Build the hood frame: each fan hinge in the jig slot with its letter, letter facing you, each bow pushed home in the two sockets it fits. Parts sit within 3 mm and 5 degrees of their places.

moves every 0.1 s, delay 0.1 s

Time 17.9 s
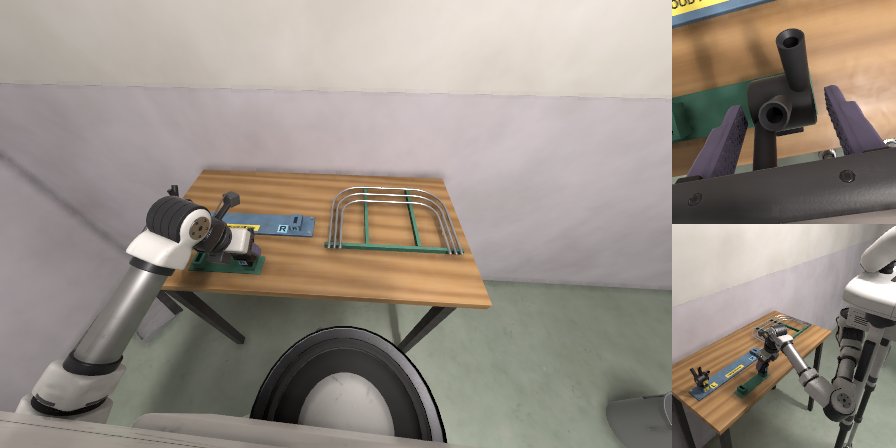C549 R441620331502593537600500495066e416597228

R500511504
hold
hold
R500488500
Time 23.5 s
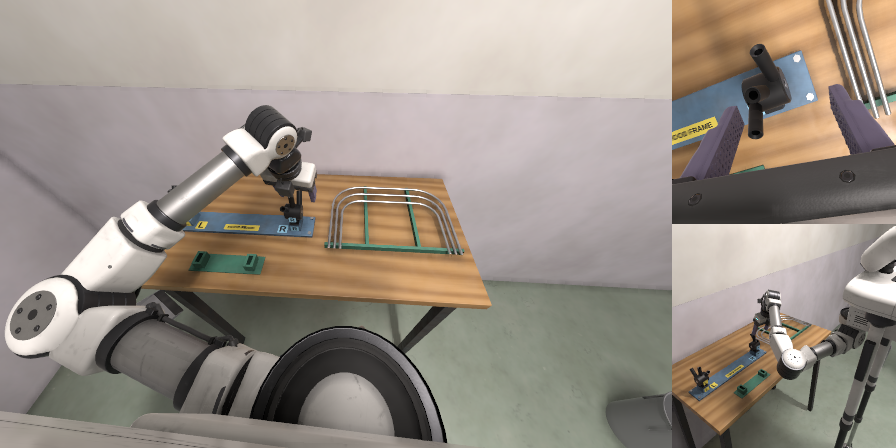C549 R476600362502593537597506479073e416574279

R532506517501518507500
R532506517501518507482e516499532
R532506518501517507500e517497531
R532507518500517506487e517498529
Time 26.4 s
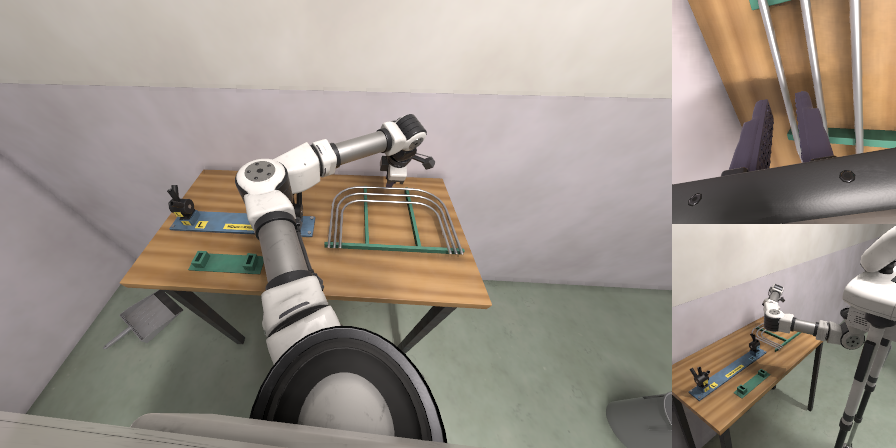C549 R543622404502593537496537407021e467569333

R501524510
R500521508
R500519508500500499479
R500512505
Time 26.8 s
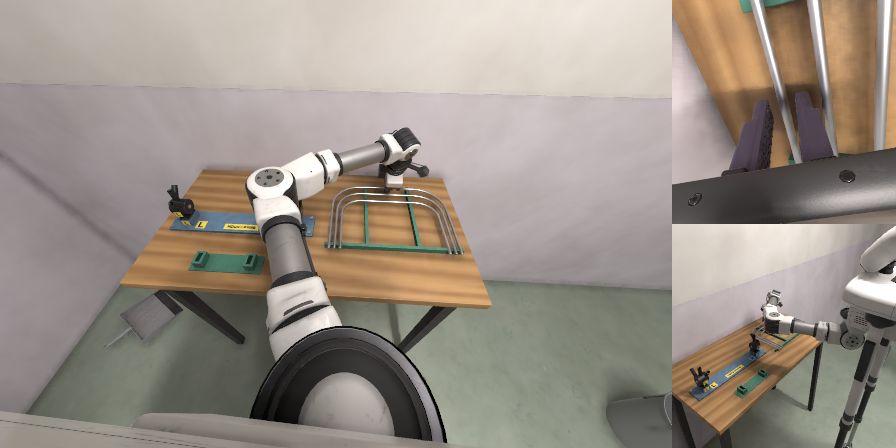C549 R543632408502593537496537407021e469574334

R500505502
hold
hold
hold
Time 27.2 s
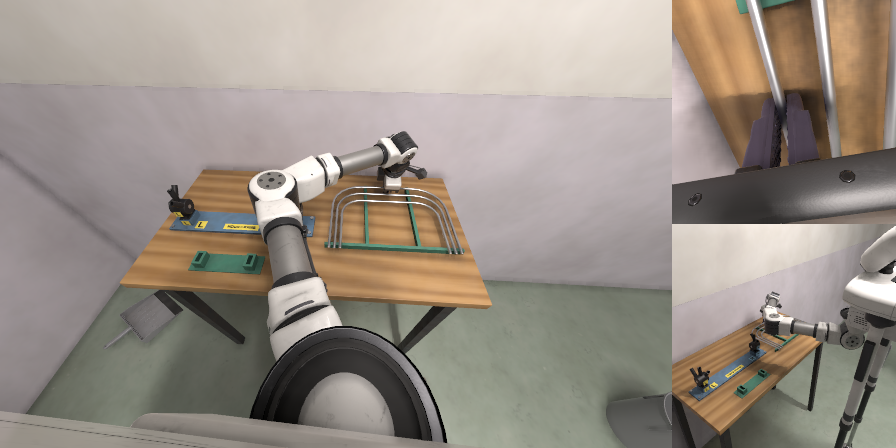C549 R543634409502593537496537407007e469576334

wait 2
R500486498501500500500
R500471496e496489498
R499459494501500500500
R499455491501500500500
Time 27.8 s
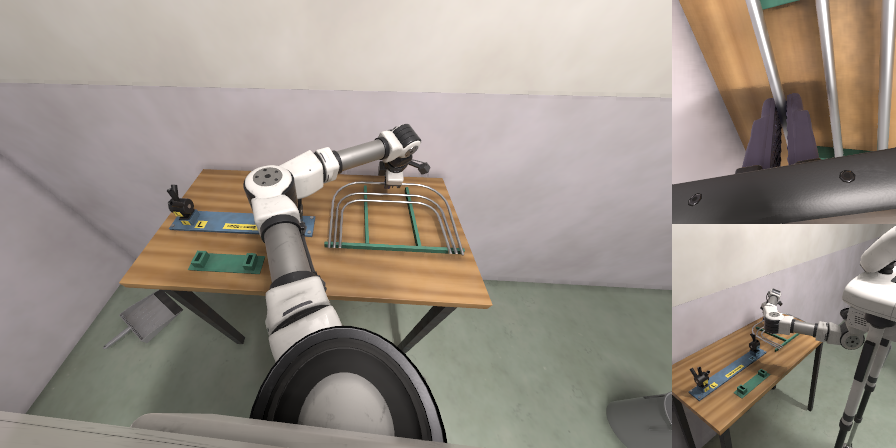C549 R543626408502593538496538408007e469573334

R499453489502500500500
R499454485
R499456482501500500500
R498457479
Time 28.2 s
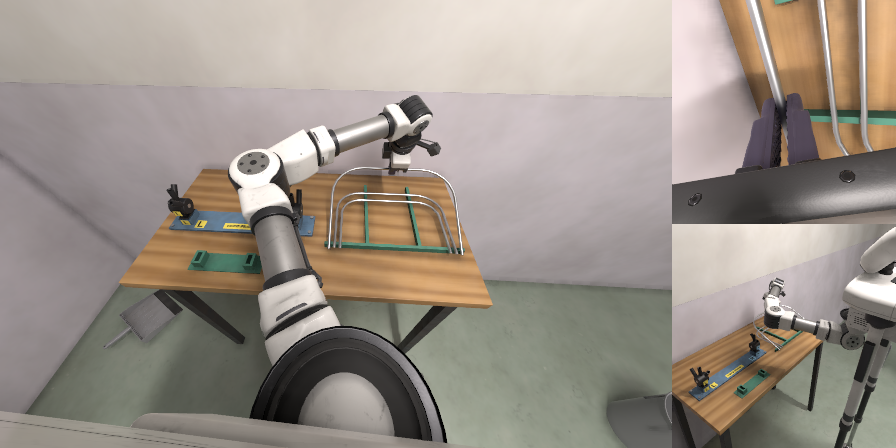C549 R543607402503592540496540409007e466563332

R498459476501500500500
R498461473501500500500
R498464470501500501500e492482492
R498466468501500501500
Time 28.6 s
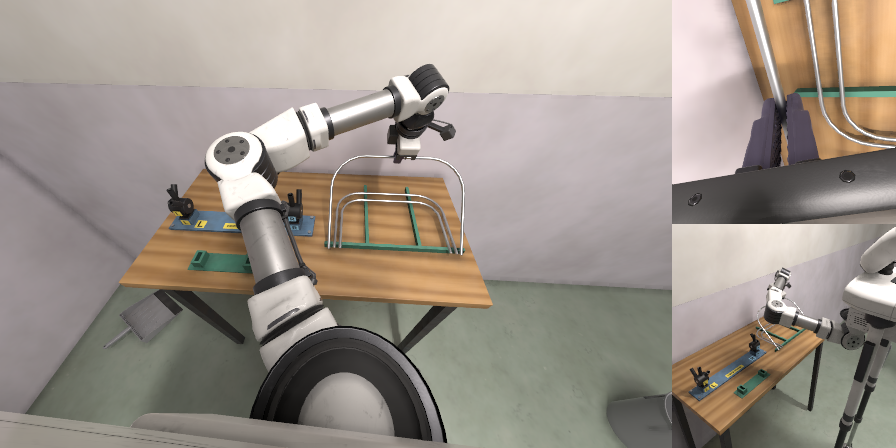C549 R542590392503591542496542409007e462554328

R498468466501499500500
R498470463501499500500
R498470463501500500500
R498469465501500500500
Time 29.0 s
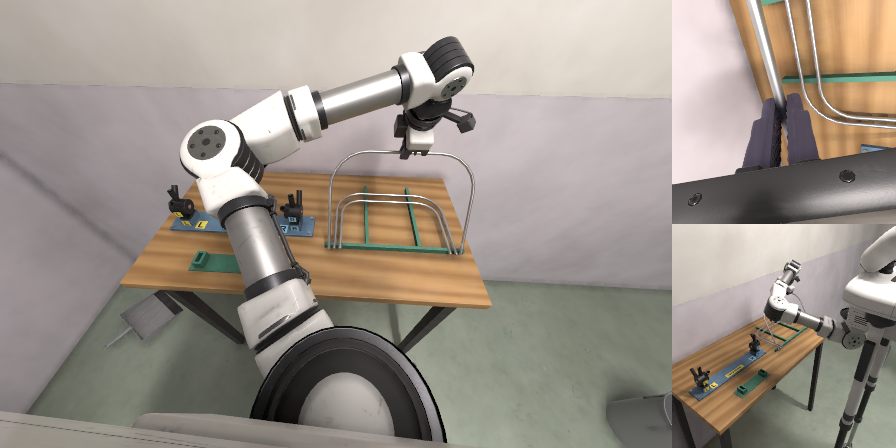C549 R542578377502590544496544410007e458547324

R498464474
R499458485500500500500
R498454494
R495453499
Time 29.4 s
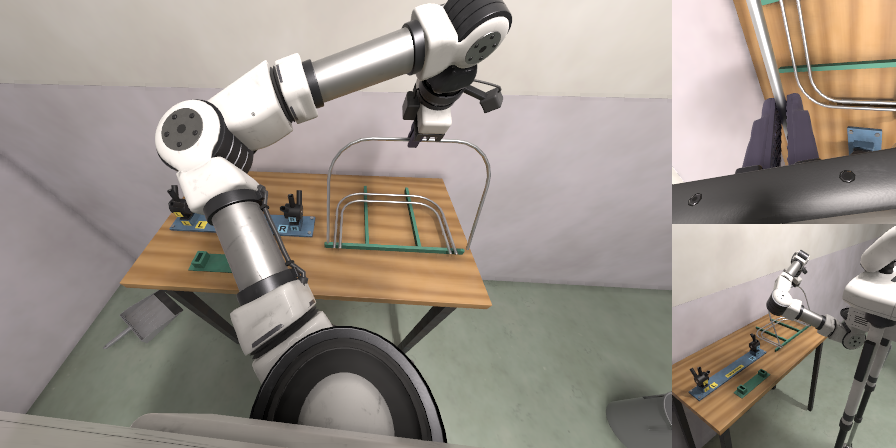C549 R541562368502589545496545411007e457539320

R489455501e503485493
R485459501e501488493
R484466501
R487474501
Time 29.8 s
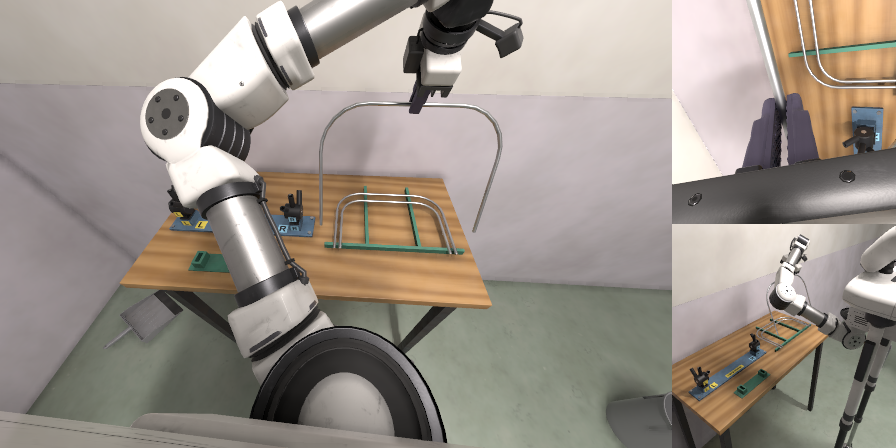C549 R536544368502589545496545411007e459533317

R493485501
hold
hold
hold
R486498503501500500500
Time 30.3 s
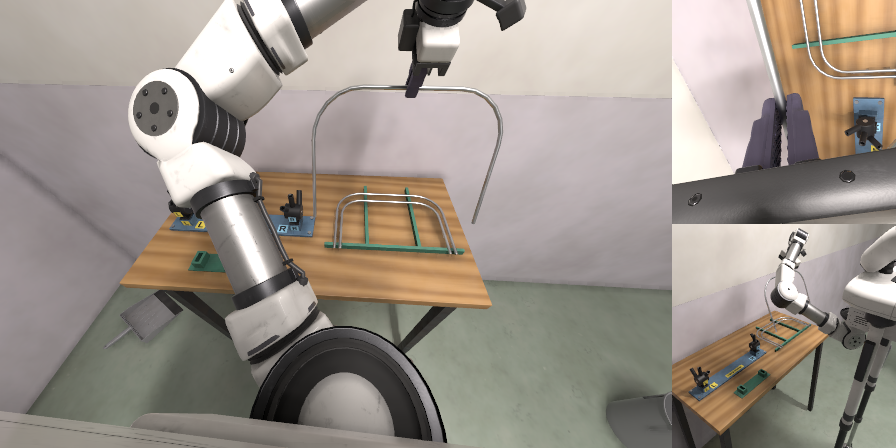C549 R534539368502589545496545411007e458530315

R470496508502500500500
R455494512503500499500
R449493514503500499500
R446494515503500500500
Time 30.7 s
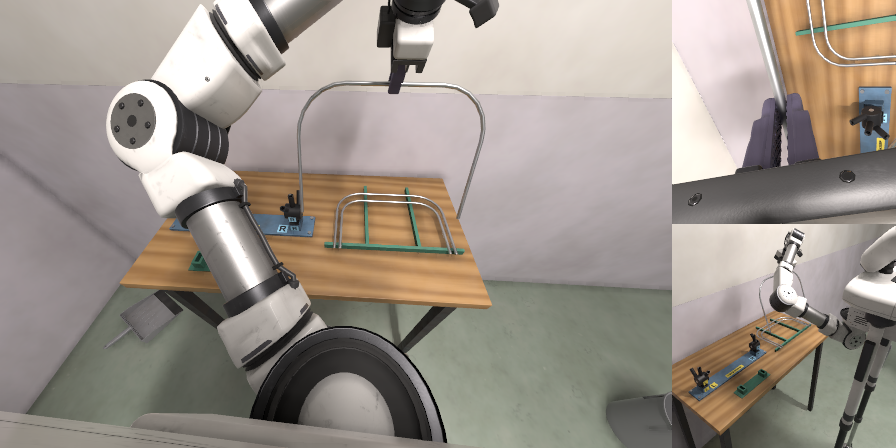C549 R523538371503588547496548412007e452532311

R445495516503500500500
R446495516503500500500
R446496518503499500500e480514487
R447497519e483514489
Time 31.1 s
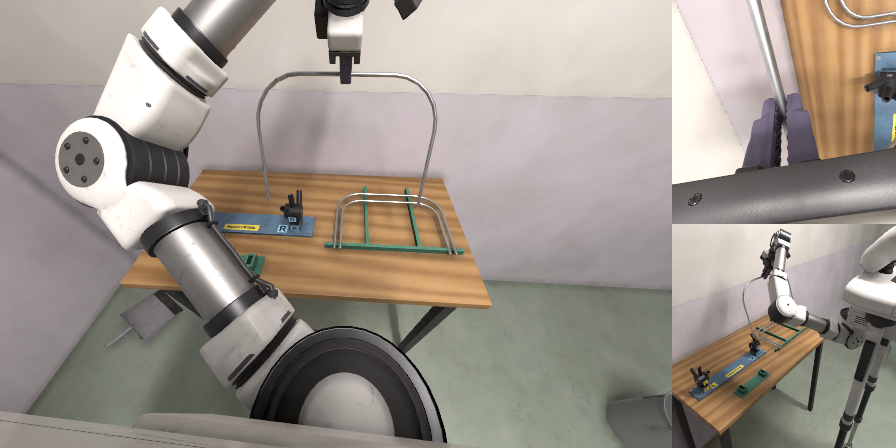C549 R501535377503586551496551414007e440538304

R447498520501500500500e486512490
R447499520501500500500e488510491
R447499521
R447500522
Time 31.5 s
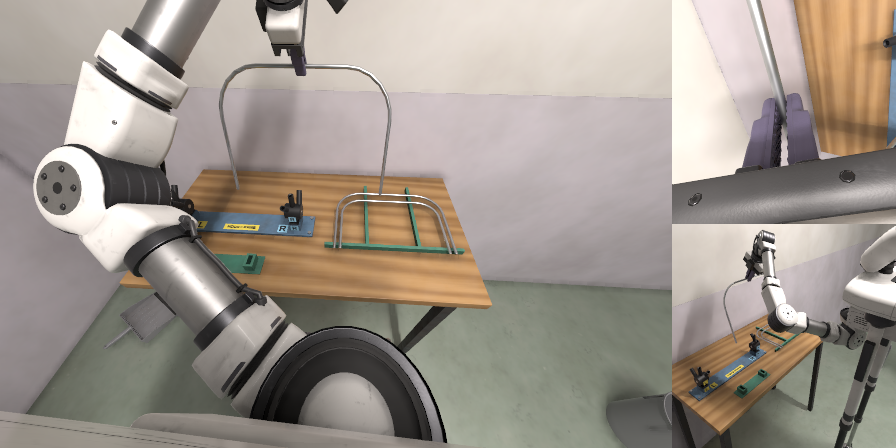C549 R478534385503585553496553415007e434543300

R448500522
R448500522
R448500522
R448500523
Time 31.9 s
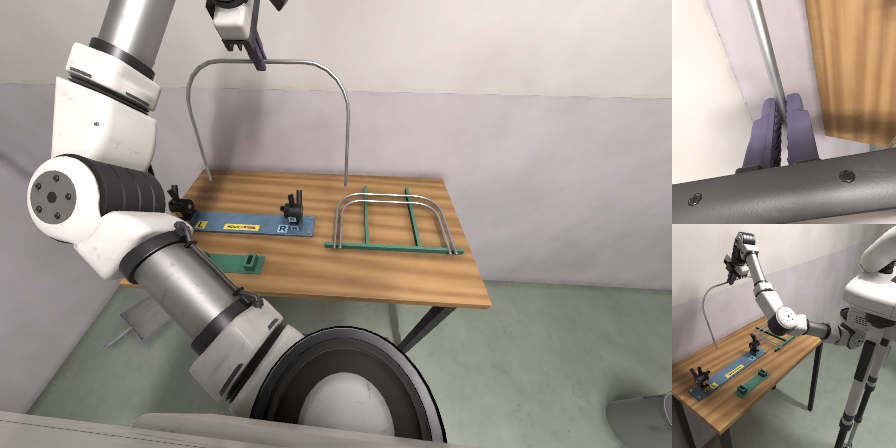C549 R456535394503585553496553415007e433544299

R449500522
R452503519
R457506514
R471512504
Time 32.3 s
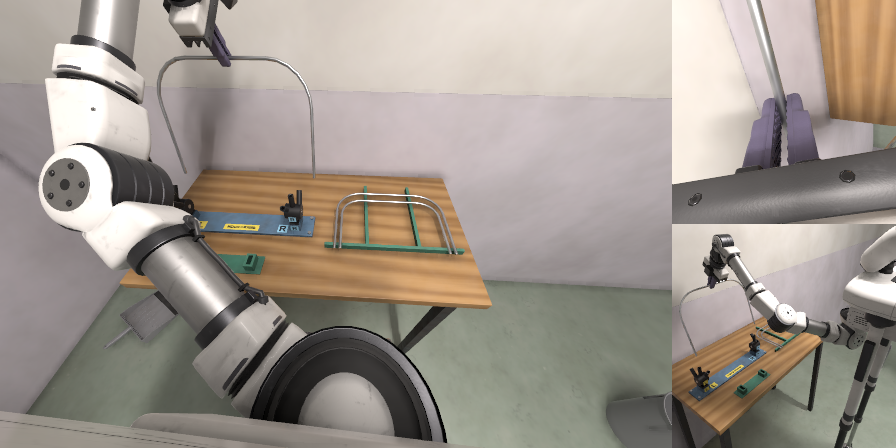C549 R435536402503585553496553415007e435543302

R485515494
R494511492
hold
hold
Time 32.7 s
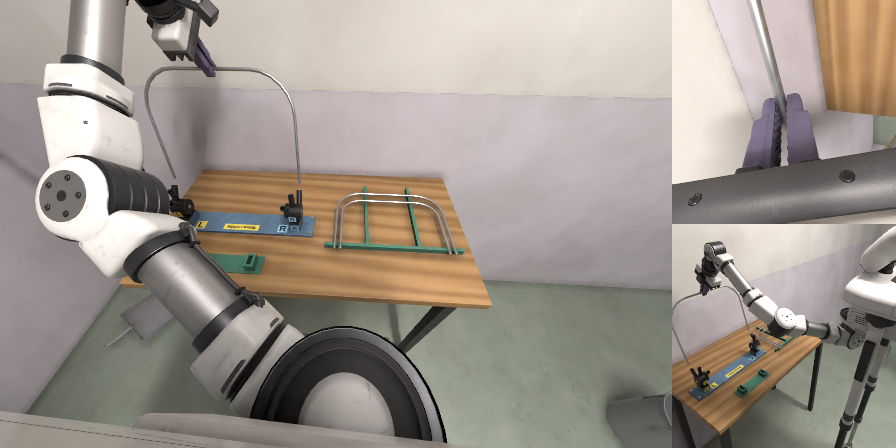C549 R426541402502584554496554416007e432546299

hold
hold
R500501498
R500502497
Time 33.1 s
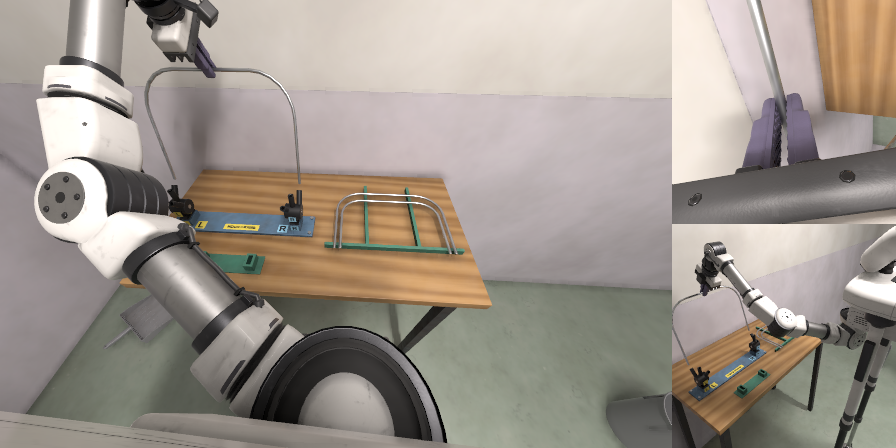C549 R426541402503585553496553416007e432546299

R500502496
R500501496
R501502495
R501502495e496507498
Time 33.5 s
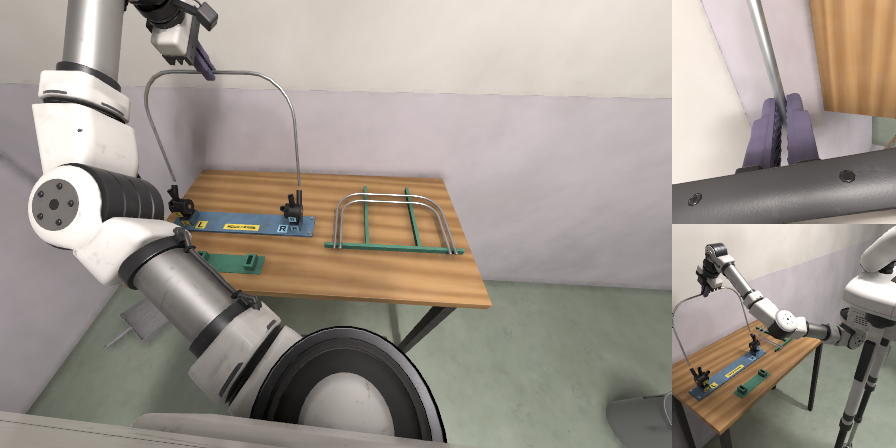C549 R426542400503585553496553416007e431547298

R500502496e497507498
R500503497
R500504497
R500504496
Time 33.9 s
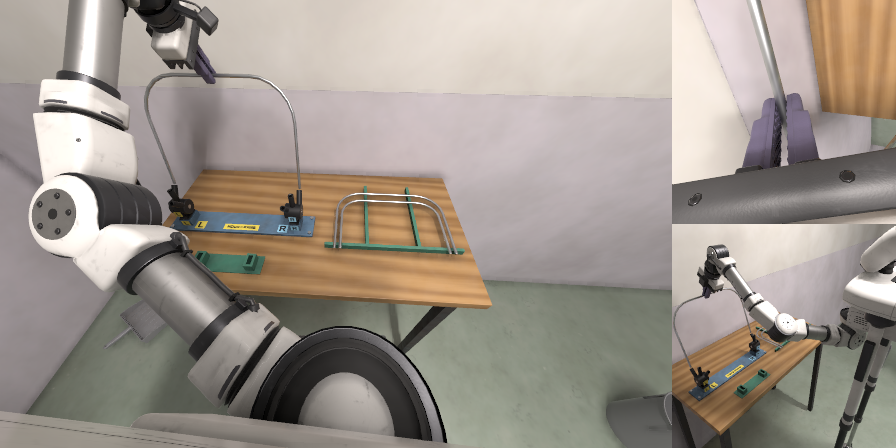C549 R426543399503585553496553416007e429549297

R500504496
R500503497
hold
hold
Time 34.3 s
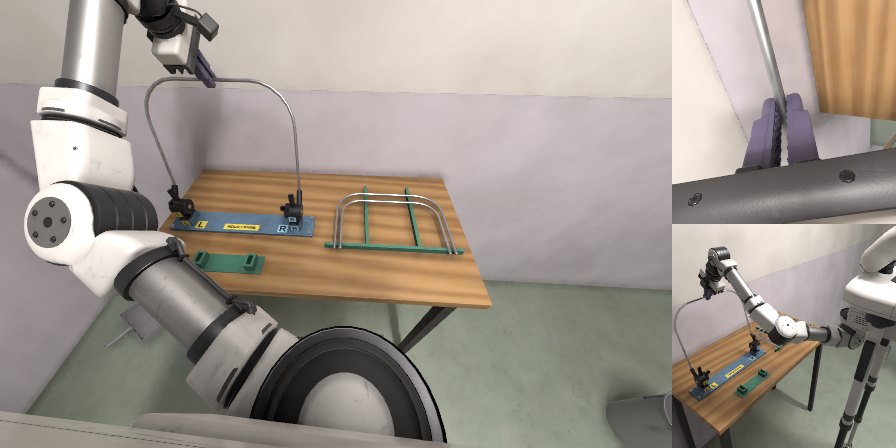C549 R426545397502585553496553416007e428551296

hold
R501504510
R501509520
R502512526
R501512526
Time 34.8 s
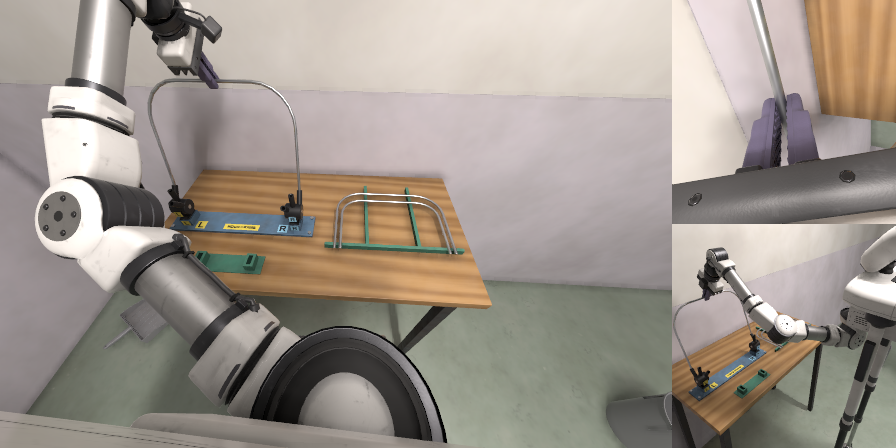C549 R427546401503585553496553415007e430551299

R501513525
R502515524501500500500
R502517523
R501517520
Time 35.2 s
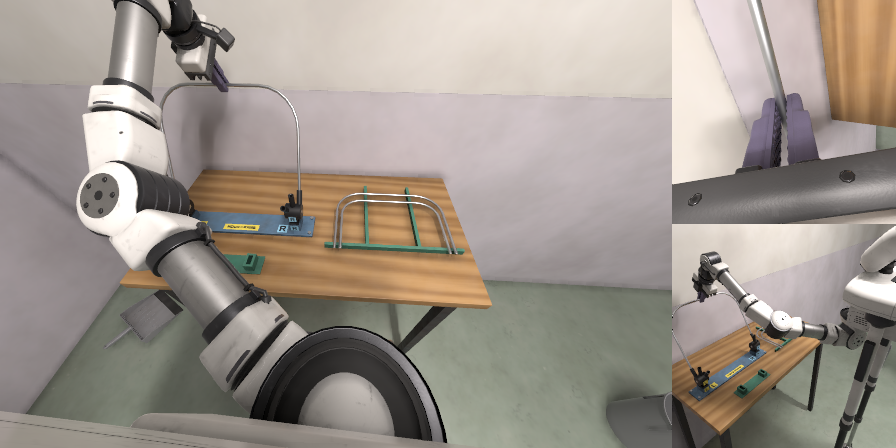C549 R427552412503585553496553415007e435551306

R500517512
R500515504
R500512499
R500509497
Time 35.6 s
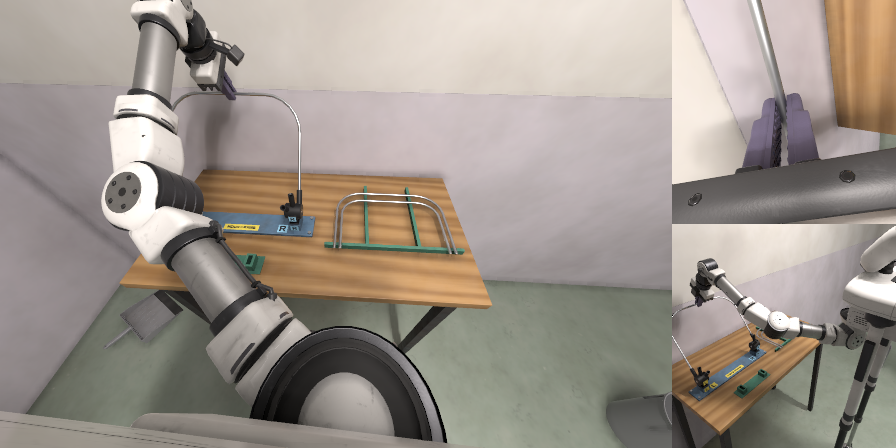C549 R427559417503585553496553415007e436554308

hold
R500502498
hold
hold
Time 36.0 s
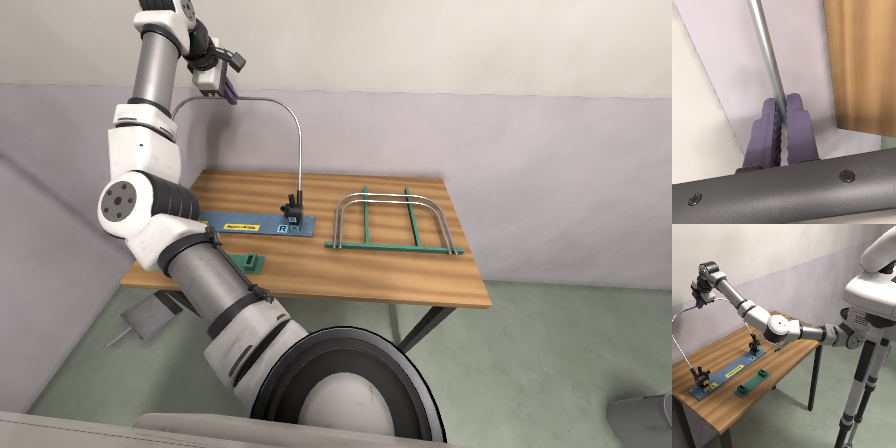C549 R427561417503584554496554416007e435556307

R500506504
R500509509499500500525
R500508509
hold
hold
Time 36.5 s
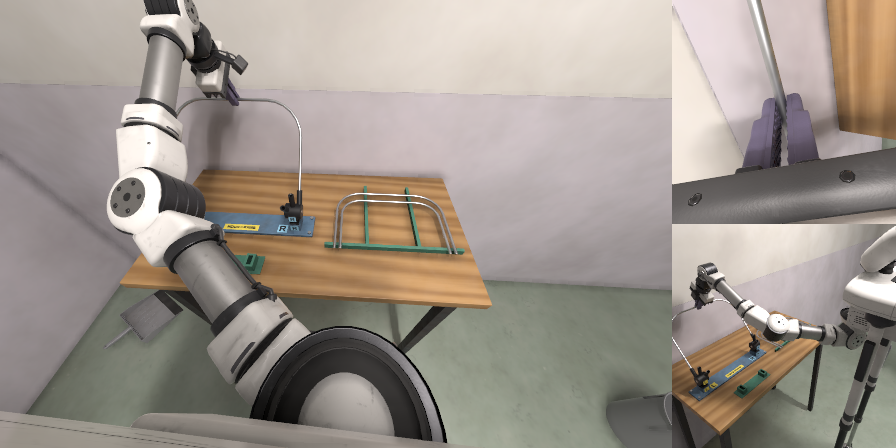C549 R427563419503584554496554416012e436557309

hold
hold
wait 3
R499488492
R501477484
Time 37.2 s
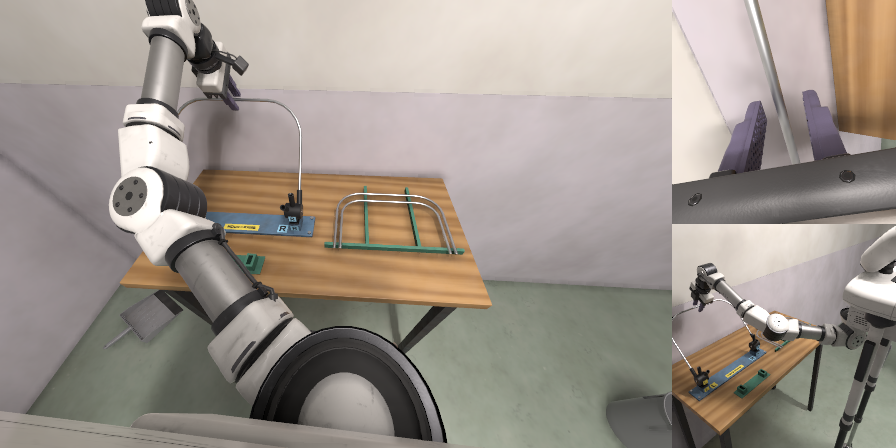C549 R427563420503584553496554416032e437557310

R511470477
R524474476499500500500
R538487479
R548500484498500500500e495506496
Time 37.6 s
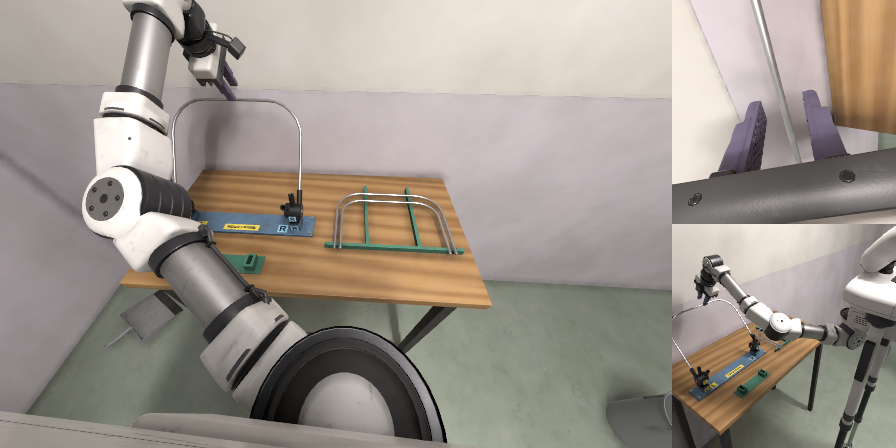C549 R432553412502584553496553416032e434553305

R553507487e498509502
R554508488498501500500
R554508487498501500500
R554508487497500500500
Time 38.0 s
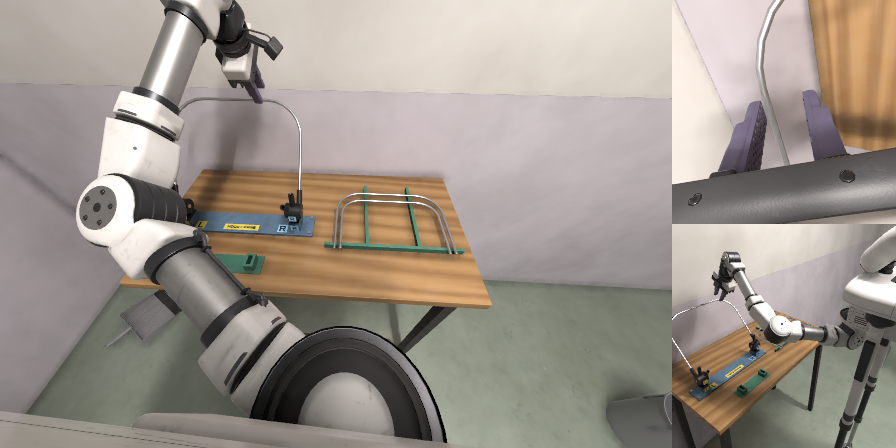C549 R453554406502585552496552415032e432555304

R554508487
R553508487498500499500
R552510488498500499500
R552512488498501500497e513503516
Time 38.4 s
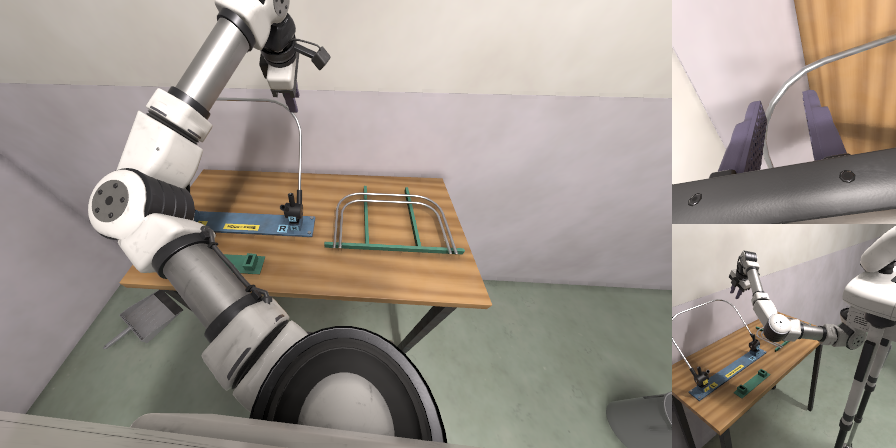C549 R475557400502587550496550413032e434555306

R552516489498501500500e514505517
R550520490498500500500
R548524491497500500500
R546528491497500500495
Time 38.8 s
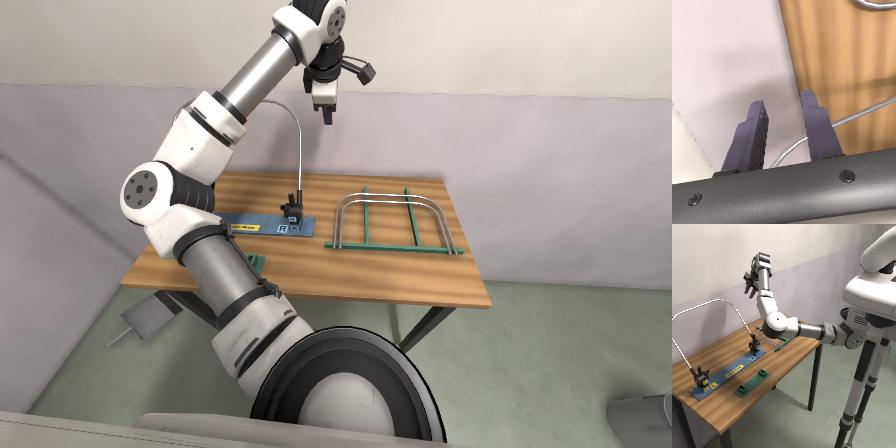C549 R496564396502588547496547412029e440556313

R544532493
R541536494498500500497
R538539495497500500500
R536541496497500500500
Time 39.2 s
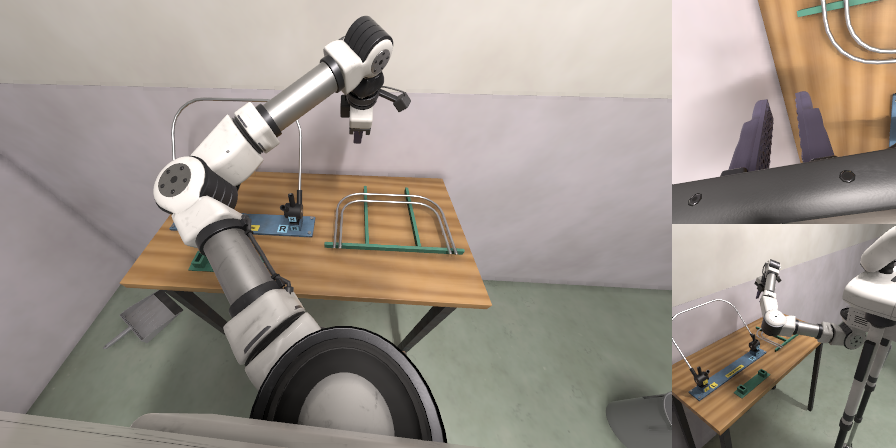C549 R515577393502590544496544410021e446559319

R535543497498500500500e518520516
R534544497498500500500
R533544497497500500500
R531543497
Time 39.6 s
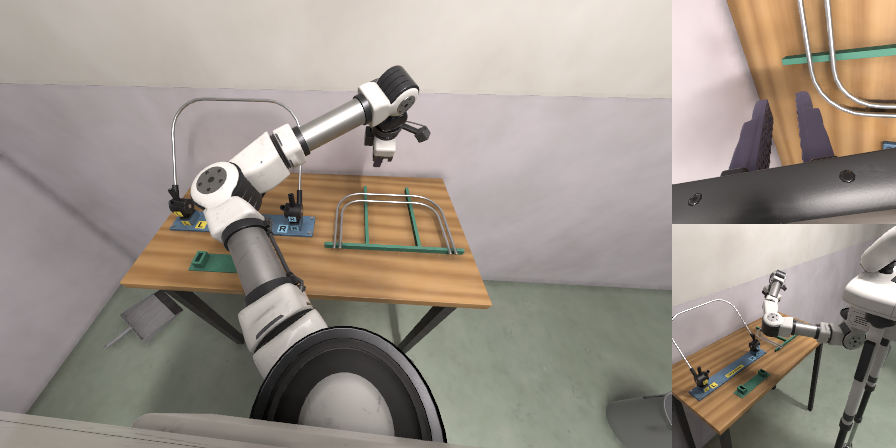C549 R529595392501591541496541409021e454566326

R528542499498501500500
R523539502498501500500
R514533505
R507526506
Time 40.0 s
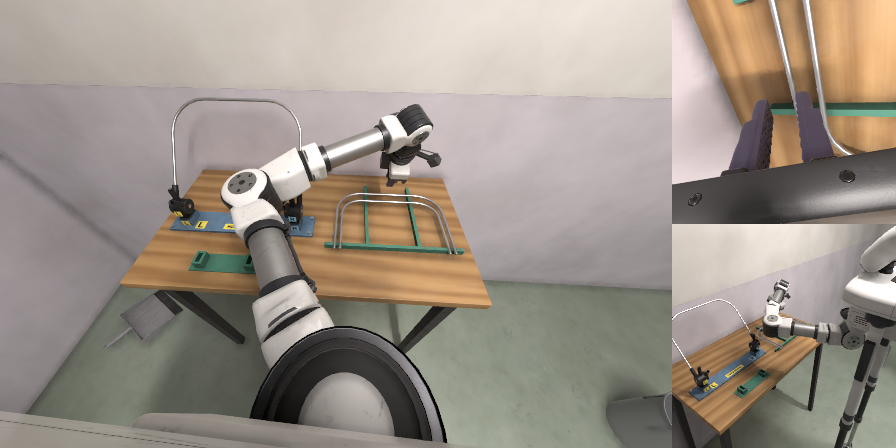C549 R541612392501593538495538408021e461573331

R502515504
hold
hold
hold
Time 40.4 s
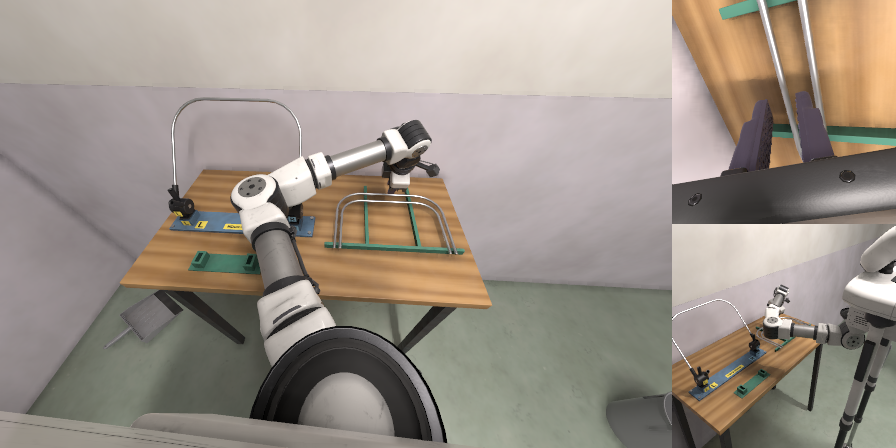C549 R543619394501593537495537407021e463577331

hold
hold
R501510505
R501521510499499500500
R501527512e504517501
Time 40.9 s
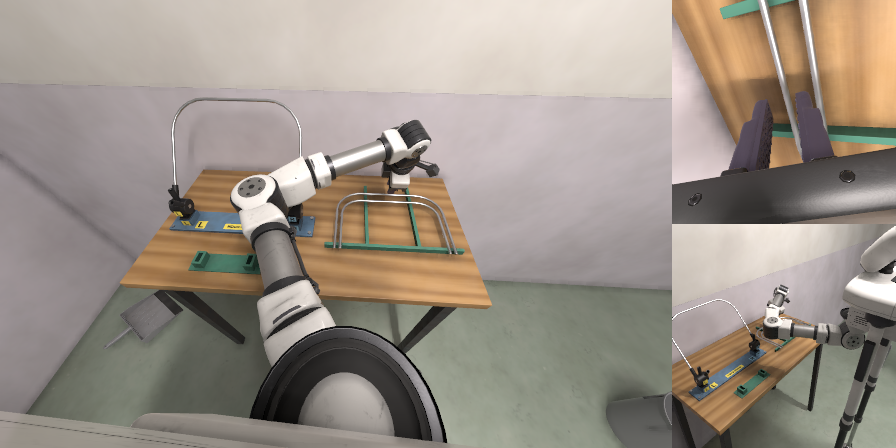C549 R543620394502593538495538408021e463577332

R500525511
R501522509
R501520508501500500479
R500513505
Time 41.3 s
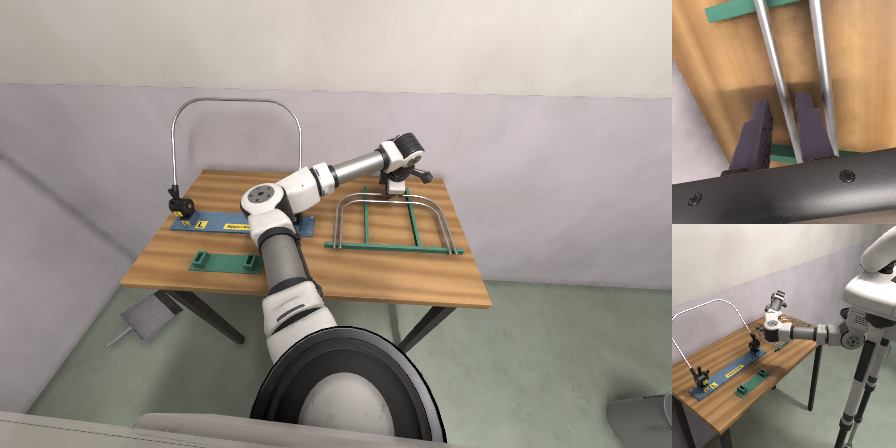C549 R543631399501593537496537407021e465583332

R500505502
hold
R500500500
hold
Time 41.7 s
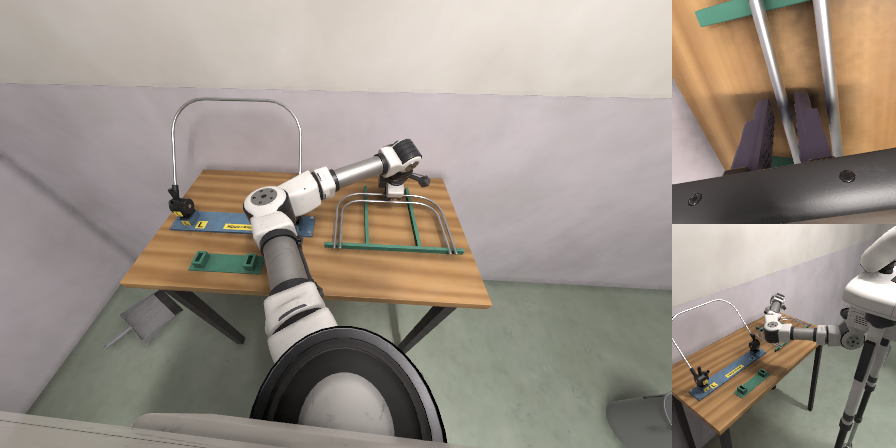C549 R543634400501593537496537407012e466585332

hold
hold
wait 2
R500486498499500500506
R499470495498500500500
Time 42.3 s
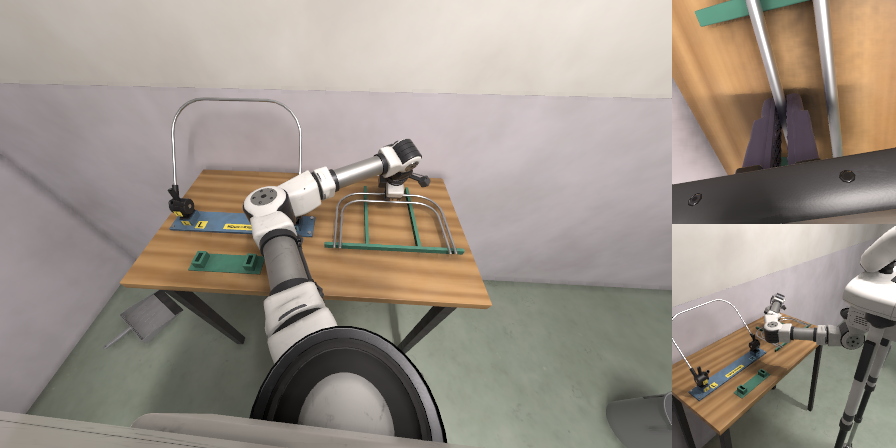C549 R543634400501593537496537407007e465584332

R499457491
R499453488498500500500
R500452485498500500500
R499453481497500500506
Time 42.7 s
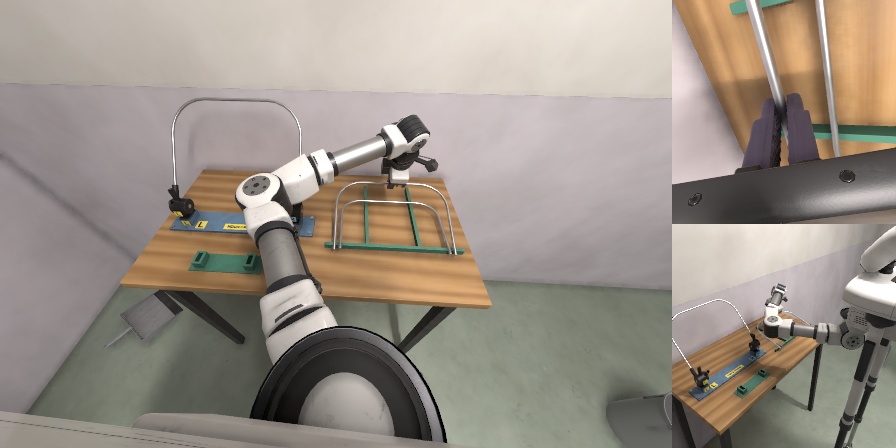C549 R543616396501594535496535406008e465576332

R499455477e498480498
R498458473498500500500
R498461469498500500500
R498463466497500500500e492467491
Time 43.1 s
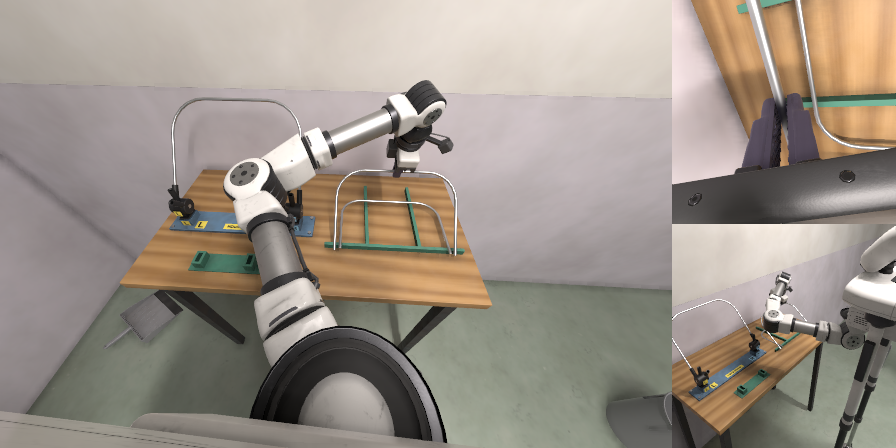C549 R542598386502594533496533406008e463568331

R498465463e490456486
R497469460497500501500e488457483
R497473457
R497475457497500500500
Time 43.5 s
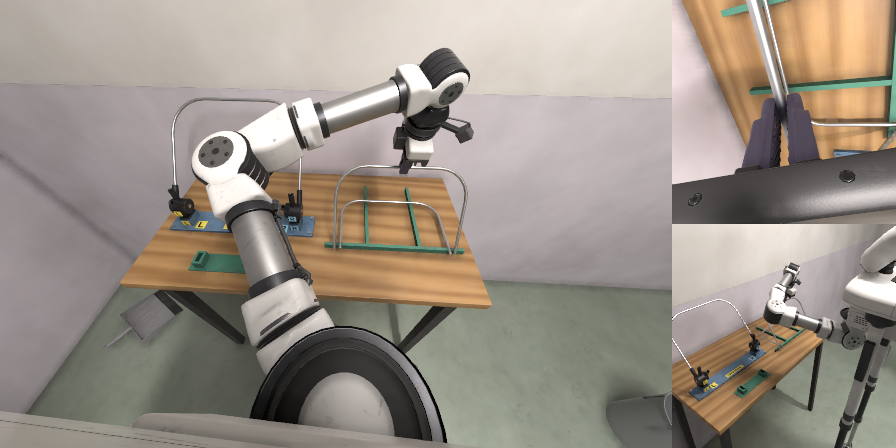C549 R541584371501595530496530405008e459553326

R498471462
R498464469498500500500
R498457482
R496453494
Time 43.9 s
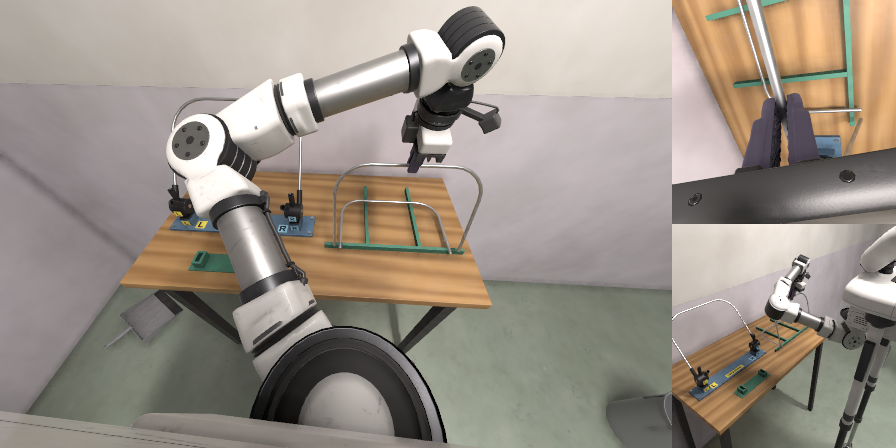C549 R541571356501596528496528404008e457544322

R490453500
R485456501
R483464501
R486472501
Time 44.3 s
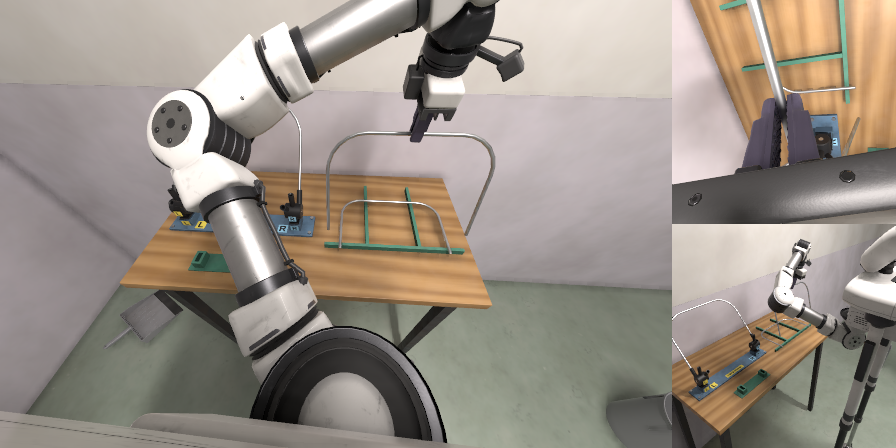C549 R536552355501596527496527404008e458536318

R492485501
R497494500
hold
hold
R486498502501500500490
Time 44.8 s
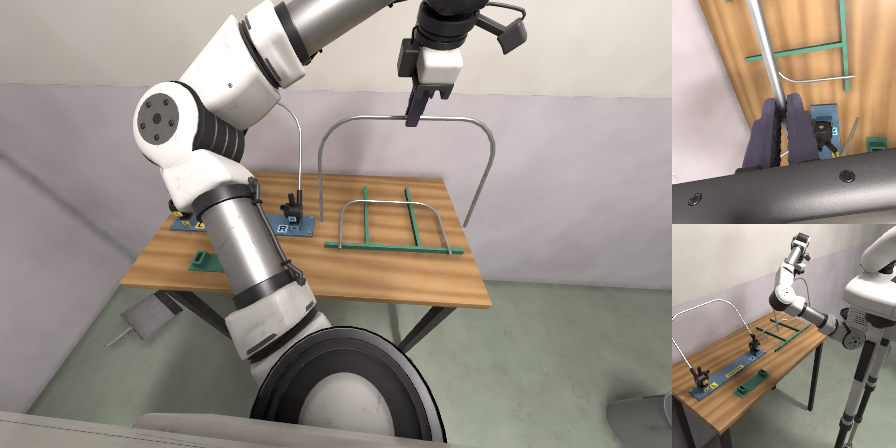C549 R533547355501596527496527404008e457533316

R471495504502500500500
R457492505503500500500e470503479
R451490505504500500500e466500470
R447490505504499500500e466504470
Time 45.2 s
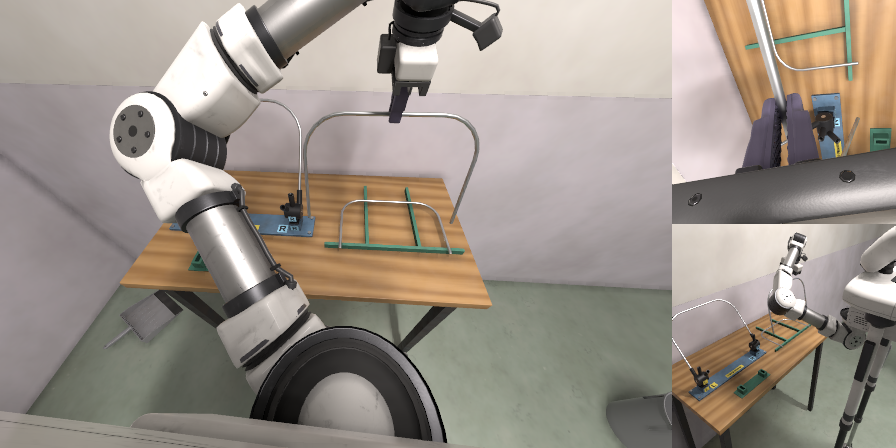C549 R523545357501595530495530405007e450535311

R445491506504499500500e467503466
R445492507504500500500e470501464
R446492506504500500500e473505467
R446492507504500500500e477510473
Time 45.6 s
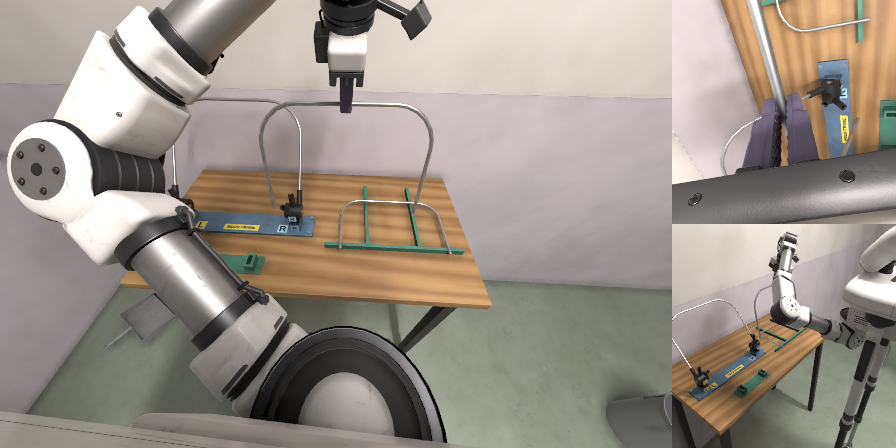C549 R501542359502593536496536407007e436536297

R446494508504499500500e480503468
R446494508504499500500e482503469
R446494507503500501500e485507476
R446495508503500500500
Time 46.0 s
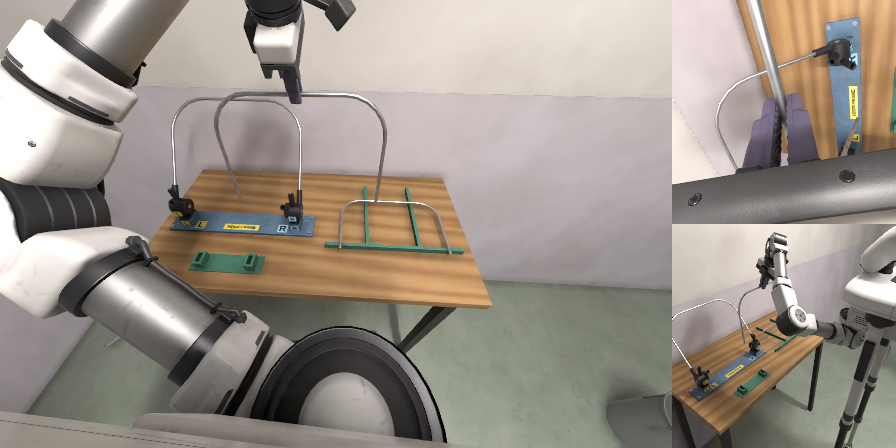C549 R478539362501591541496541409007e427538284

R446496509503500500500
R445495509503499500500
R446495509503499500500
R446495509504500500500
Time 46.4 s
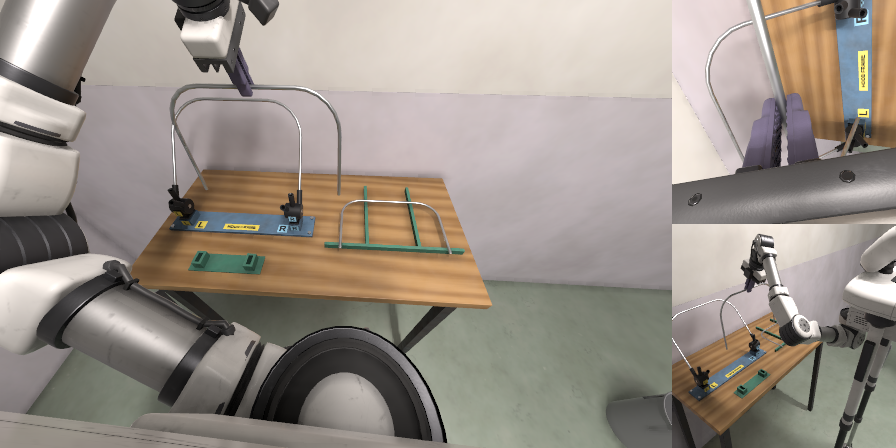C549 R455537365501589545496545411007e422543278

R446496509504500500500
R450500507503500500500
R457506507502499500500
R472514505502499501500e495506491
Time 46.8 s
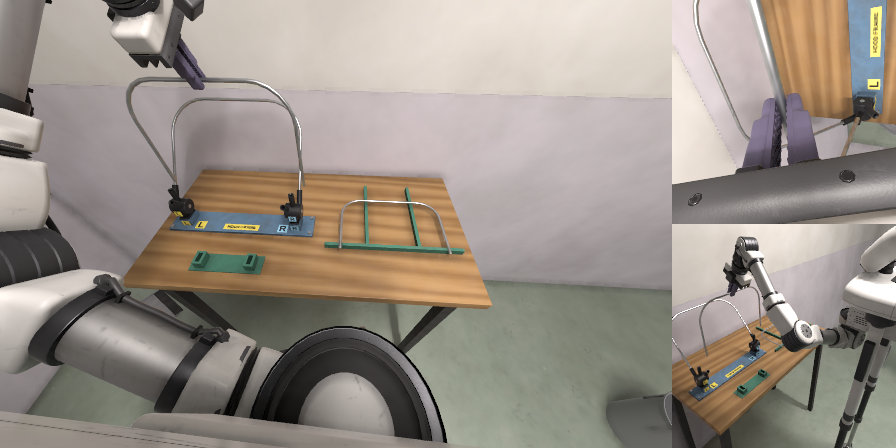C549 R433536368502587549496549413007e420546275

R486518502e494506485
R496513500e496502489
Re499500495
hold
